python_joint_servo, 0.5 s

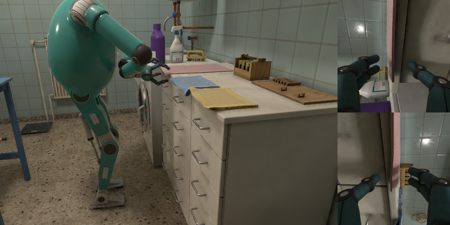R joints 54 38 -104 119 -42 -105 111, 410 -117 857, 99 -1 -11, 11 1 99, 55, tips 0 -37 145, 12 36 146, -12 36 147. L joints 53 38 -103 120 -42 -103 111, 410 113 858, 99 -1 -12, -12 0 -99, 55, tips 0 37 146, 12 -35 146, -12 -35 146. Torso joints 488. Base. Camera 124 -1520 1133, 20 92 -34, 98 -21 -1
right.servo_j([0.935, 0.660, -1.818, 2.076, -0.734, -1.836, 1.945])
right.gripper.move(0.055)
right.move_thumb(0.000, -0.037, 0.145)
right.move_index(0.012, 0.036, 0.146)
right.move_middle(-0.012, 0.036, 0.147)
left.servo_j([0.920, 0.668, -1.793, 2.087, -0.737, -1.803, 1.931])
left.gripper.move(0.055)
left.move_thumb(0.000, 0.037, 0.146)
left.move_index(0.012, -0.035, 0.146)
left.move_middle(-0.012, -0.035, 0.146)
torso.move(0.488)
base.move(0.000, 0.000, 0.000)

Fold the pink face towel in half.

right.servo_j([0.896, 0.670, -1.772, 2.087, -0.762, -1.811, 1.903])
right.gripper.move(0.045)
right.move_thumb(0.000, -0.031, 0.145)
right.move_index(0.012, 0.029, 0.146)
right.move_middle(-0.012, 0.029, 0.147)
left.servo_j([0.874, 0.681, -1.740, 2.098, -0.767, -1.772, 1.887])
left.gripper.move(0.044)
left.move_thumb(0.000, 0.031, 0.145)
left.move_index(0.012, -0.029, 0.146)
left.move_middle(-0.012, -0.029, 0.146)
